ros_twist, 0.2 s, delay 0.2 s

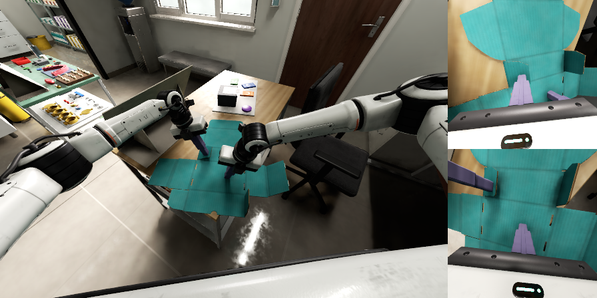R 444 -61 816, 17 23 -96, -19 -95 -26, 0. L 558 21 832, -8 -34 -94, -20 -92 34, 0. Base. Head -7 50. Camera 145 -9 1332, 64 -8 -76, -12 -99 0

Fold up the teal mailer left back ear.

right_twist: {linear: {x: 0.000, y: 0.000, z: 0.000}, angular: {x: 0.00, y: 0.00, z: 0.00}}
right_gripper: {position: 0.000}
left_twist: {linear: {x: 0.020, y: 0.096, z: 0.072}, angular: {x: 0.41, y: -0.07, z: 0.00}}
left_gripper: {position: 0.000}
cmd_vel: {linear: {x: 0.000, y: 0.000}, angular: {z: 0.00}}
head: {pan: 0.00, tilt: 0.00}
